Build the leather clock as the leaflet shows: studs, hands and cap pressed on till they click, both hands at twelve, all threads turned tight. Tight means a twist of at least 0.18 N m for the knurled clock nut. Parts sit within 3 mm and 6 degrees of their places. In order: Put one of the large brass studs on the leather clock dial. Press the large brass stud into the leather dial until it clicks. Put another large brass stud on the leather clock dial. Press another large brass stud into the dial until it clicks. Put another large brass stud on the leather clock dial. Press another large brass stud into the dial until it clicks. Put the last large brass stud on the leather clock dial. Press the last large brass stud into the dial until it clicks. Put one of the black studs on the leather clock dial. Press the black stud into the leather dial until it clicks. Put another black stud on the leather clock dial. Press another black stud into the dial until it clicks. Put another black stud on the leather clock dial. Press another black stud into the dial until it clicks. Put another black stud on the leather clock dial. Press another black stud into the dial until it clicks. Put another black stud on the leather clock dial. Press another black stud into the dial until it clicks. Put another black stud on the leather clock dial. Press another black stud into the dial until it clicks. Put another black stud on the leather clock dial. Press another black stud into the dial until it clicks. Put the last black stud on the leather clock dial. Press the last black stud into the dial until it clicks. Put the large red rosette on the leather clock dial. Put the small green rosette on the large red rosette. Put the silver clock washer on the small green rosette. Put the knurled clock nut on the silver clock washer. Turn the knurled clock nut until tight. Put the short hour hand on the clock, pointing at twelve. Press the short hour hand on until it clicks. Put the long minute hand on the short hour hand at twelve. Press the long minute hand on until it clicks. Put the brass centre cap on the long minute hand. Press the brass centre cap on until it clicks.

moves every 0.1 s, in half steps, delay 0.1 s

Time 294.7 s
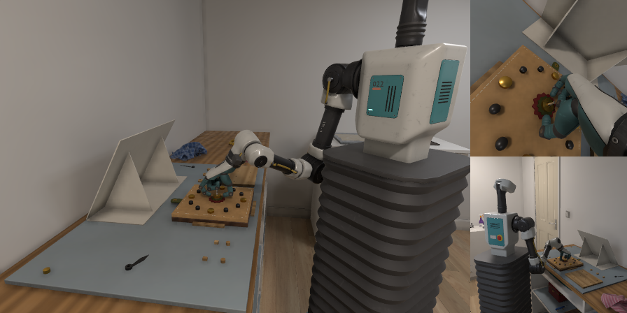C517 R483598454500600500401500517025t514518607i517574607m507544568r490540559l478541553e575580482

Rr500500502l500500503
R501496498r500500502l500500502
R501492498m500500501r500500502
R501486498r500500502
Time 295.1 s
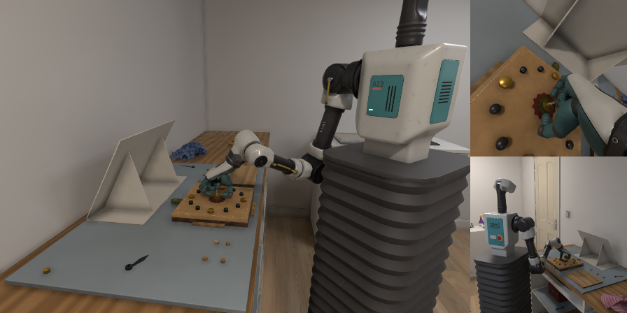C517 R483598454500600500401500517024t516520606i517574608m507543573r490540562l478540558e575580482

R501480498r500500502l501500501
R501470498r500500502
R501462498
R501458498
